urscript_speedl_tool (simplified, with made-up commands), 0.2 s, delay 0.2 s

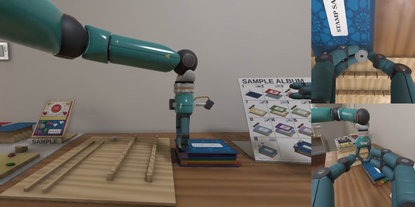R 322 -2 334, -92 0 39, 39 0 92, 26, tips 0 -22 145, 12 21 147, -12 21 146. L 82 153 438, 1 100 0, -10 1 -99, 14, tips 0 15 144, 12 -15 145, -12 -17 145. Base. Head 36 4. Camera 212, 0 8 100, 100 0 0

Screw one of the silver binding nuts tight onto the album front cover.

right: speedl(in_tool([0.000, 0.000, 0.000, 0.00, 0.00, 0.00]), a=5)
right: rq_move(202)
right: set_thumb([0.000, 0.000, 0.000])
right: set_index([0.000, 0.000, 0.000])
right: set_middle([0.000, 0.000, 0.000])
left: speedl(in_tool([-0.005, -0.002, 0.000, -0.01, 0.02, 1.76]), a=5)
left: rq_move(254)
left: set_thumb([0.000, 0.000, 0.000])
left: set_index([0.000, 0.000, 0.000])
left: set_middle([0.000, 0.000, 0.000])
set_base([0.000, 0.000, 0.00])
set_head([0.00, 0.00])
